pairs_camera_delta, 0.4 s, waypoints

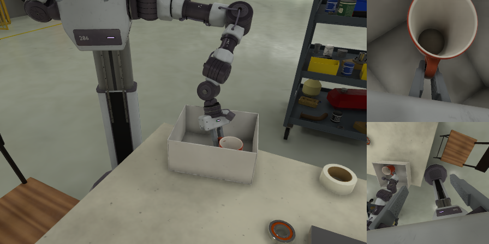R -249 -312 654, 0 84 54, -100 3 -6, 104. L 138 102 1004, 20 96 19, -87 26 -41, 14. Camera 666, 0 -84 -54

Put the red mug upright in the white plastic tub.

R: position x=+0 y=+0 z=+0 rotation rx=+0.0 ry=+0.0 rz=+0.0 | L: position x=-1 y=-2 z=-2 rotation rx=+0.0 ry=+0.0 rz=+0.0 grip=+29
